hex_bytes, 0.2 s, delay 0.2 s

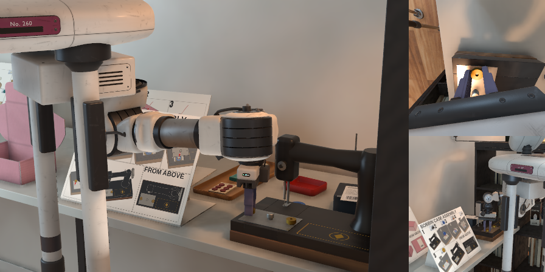R 112 580 1478, 0 100 0, 27 0 96, 24. Base. Camera 1505, 0 26 97, 100 0 0

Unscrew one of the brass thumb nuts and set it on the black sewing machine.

8018008007FA7EF808A62800800800
